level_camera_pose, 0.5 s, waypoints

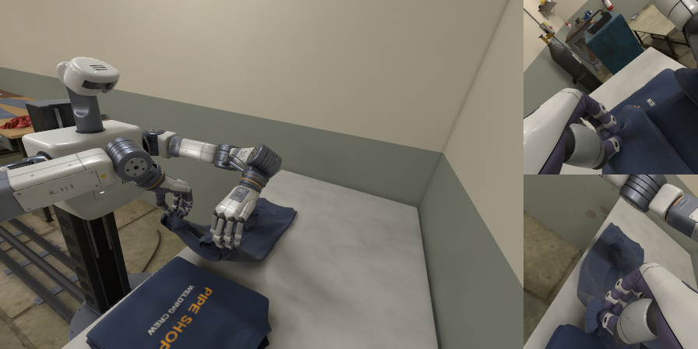R -216 391 544, -1 100 0, 50 0 87, 1, tips 15 43 122, 20 58 125, 4 59 125, -13 53 122, -28 55 109. L -61 395 454, -12 98 -18, 48 21 85, 0, tips 16 -44 122, 21 -59 125, 5 -58 125, -13 -54 122, -28 -55 109. Base. Camera 615, 4 42 90, 100 -8 0
R446598386499600500550500587001t500500500i500500500m500500500r500500500l500500500 L485599363488598482548521585000t500500500i500500500m500500500r500500500l500500500 B500500500

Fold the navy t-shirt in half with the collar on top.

R443592380499600500550501587000t503518492i500486495m500493497 L482593358487597479548525584000t502482492i499514495m500507497r500501500l500499500
